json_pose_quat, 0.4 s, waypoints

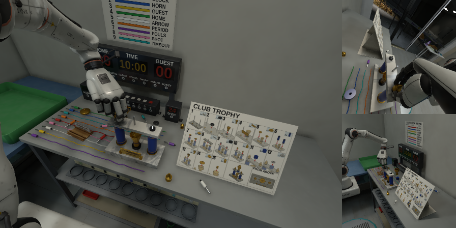R 540 85 201, 0 0 -100, -54 -84 0, 18, tips 21 47 176, 34 86 178, 9 86 177, -15 61 79, -31 60 72. Base. Camera 92 -240 634, 77 16 -62, 26 -96 8
{"arm": {"position": [0.540, 0.085, 0.201], "rotation": [0.001, 0.959, -0.283, 0.000], "gripper": 0.018, "thumb": [0.021, 0.047, 0.176], "index": [0.034, 0.086, 0.178], "middle": [0.009, 0.086, 0.177], "ring": [-0.015, 0.061, 0.079], "little": [-0.031, 0.060, 0.072]}, "base": [0.000, 0.000, 0.000]}

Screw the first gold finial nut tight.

{"arm": {"position": [0.540, 0.085, 0.202], "rotation": [0.001, 0.966, -0.260, -0.001], "gripper": 0.020, "thumb": [0.021, 0.045, 0.176], "index": [0.034, 0.088, 0.178], "middle": [0.009, 0.088, 0.177], "ring": [-0.015, 0.062, 0.079], "little": [-0.030, 0.059, 0.072]}}
